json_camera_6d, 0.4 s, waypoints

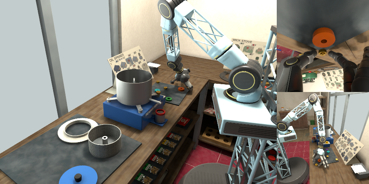R 384 -40 1659, 49 62 61, -31 -53 79, 36, tips 0 -31 176, 30 124 157, 0 28 178, -30 125 157. Base. Camera 755, 1 -89 -46
{"arm": {"position": [0.384, -0.040, 1.659], "rotation": [-0.814, 0.577, 0.072, -0.306, -0.532, 0.790], "gripper": 0.036, "thumb": [0.000, -0.031, 0.176], "index": [0.030, 0.124, 0.157], "middle": [0.000, 0.028, 0.178], "ring": [-0.030, 0.125, 0.157]}, "base": [0.000, 0.000, 0.000]}

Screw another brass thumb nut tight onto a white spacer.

{"arm": {"position": [0.384, -0.037, 1.660], "rotation": [-0.815, 0.575, 0.072, -0.307, -0.533, 0.789], "gripper": 0.035, "thumb": [0.000, -0.031, 0.175], "index": [0.030, 0.125, 0.157], "middle": [0.000, 0.027, 0.178], "ring": [-0.030, 0.124, 0.157]}, "base": [0.000, 0.000, 0.000]}
